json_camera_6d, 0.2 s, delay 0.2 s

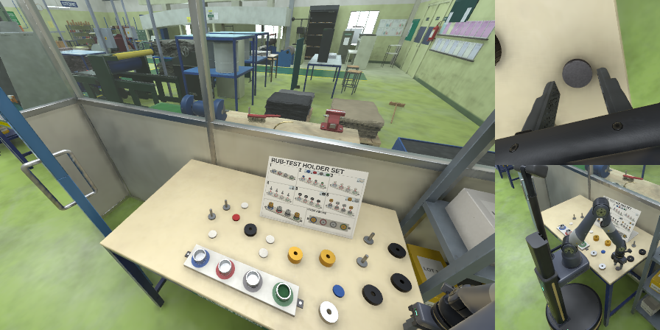R 502 491 538, -1 80 60, 93 23 -30, 48. Base. Camera 753, 0 -80 -61
{"arm": {"position": [0.502, 0.491, 0.538], "rotation": [0.377, -0.558, 0.739, 0.926, 0.232, -0.297], "gripper": 0.048}, "base": [0.000, 0.000, 0.000]}

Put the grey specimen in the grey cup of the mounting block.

{"arm": {"position": [0.502, 0.492, 0.540], "rotation": [0.377, -0.558, 0.739, 0.926, 0.231, -0.298], "gripper": 0.047}, "base": [0.000, 0.000, 0.000]}
